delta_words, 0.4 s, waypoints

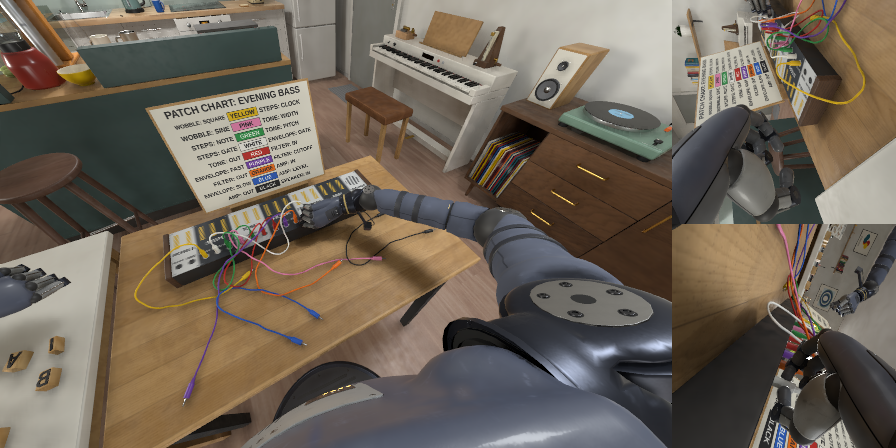R -103 538 476, -76 37 54, -58 0 -82, 0, tips 17 36 105, 19 56 108, 7 45 63, -10 43 55, -22 42 50. L -580 429 180, -38 70 60, -84 1 -54, 10, tips 17 -29 107, 17 -65 107, 6 -43 74, -10 -40 66, -21 -40 59. Base. Camera 605, 0 78 63, 100 0 0

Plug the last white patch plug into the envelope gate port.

R right 2 near 3 tipaway 0 open 6t500495501i500505500m500499500r500500501l500500500 L away 2 tipaway 0 open 1t500500500i500500500m500500500r500500500l500500499 B500500500
